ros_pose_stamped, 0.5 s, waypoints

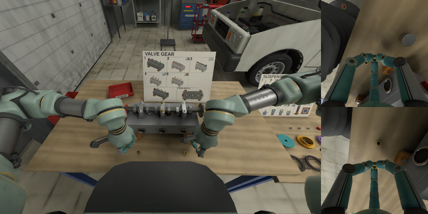R 322 -166 905, -2 3 -100, 97 -24 -3, 9, tips 0 -12 146, 11 6 146, -11 5 146. L 328 151 905, -2 2 -100, 50 87 1, 8, tips 0 12 146, 10 -5 147, -10 -6 146. Base. Head 0 48. Camera 105 0 1417, 67 0 -74, 0 -100 0
right_pose: {position: {x: 0.3219, y: -0.1655, z: 0.9054}, orientation: {x: -0.787, y: -0.617, z: 0.001, w: 0.017}}
right_gripper: {position: 0.0087}
right_thumb: {thumb_x: 0.0000, thumb_y: -0.0122, thumb_z: 0.1457}
right_index: {index_x: 0.0106, index_y: 0.0065, index_z: 0.1460}
right_middle: {middle_x: -0.0111, middle_y: 0.0054, middle_z: 0.1465}
left_pose: {position: {x: 0.3276, y: 0.1514, z: 0.9051}, orientation: {x: -0.259, y: -0.966, z: -0.008, w: 0.010}}
left_gripper: {position: 0.0079}
left_thumb: {thumb_x: 0.0000, thumb_y: 0.0124, thumb_z: 0.1464}
left_index: {index_x: 0.0100, index_y: -0.0054, index_z: 0.1466}
left_middle: {middle_x: -0.0105, middle_y: -0.0060, middle_z: 0.1463}
base: {forward: 0.0000, left: 0.0000, turn_left: 0.000}
head: {pan: -0.002, tilt: 0.836}

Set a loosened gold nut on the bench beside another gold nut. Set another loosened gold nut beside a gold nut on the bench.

right_pose: {position: {x: 0.3177, y: -0.1670, z: 0.8652}, orientation: {x: -0.792, y: -0.610, z: 0.001, w: 0.019}}
right_gripper: {position: 0.0000}
right_thumb: {thumb_x: 0.0000, thumb_y: -0.0061, thumb_z: 0.1431}
right_index: {index_x: 0.0038, index_y: 0.0017, index_z: 0.1418}
right_middle: {middle_x: -0.0031, middle_y: 0.0000, middle_z: 0.1414}
left_pose: {position: {x: 0.3229, y: 0.1526, z: 0.8648}, orientation: {x: -0.261, y: -0.965, z: -0.009, w: 0.012}}
left_gripper: {position: 0.0000}
left_thumb: {thumb_x: 0.0000, thumb_y: 0.0026, thumb_z: 0.1416}
left_index: {index_x: -0.0022, index_y: 0.0018, index_z: 0.1393}
left_middle: {middle_x: 0.0022, middle_y: 0.0004, middle_z: 0.1393}
base: {forward: -0.0004, left: 0.0001, turn_left: 0.000}
head: {pan: -0.003, tilt: 0.834}
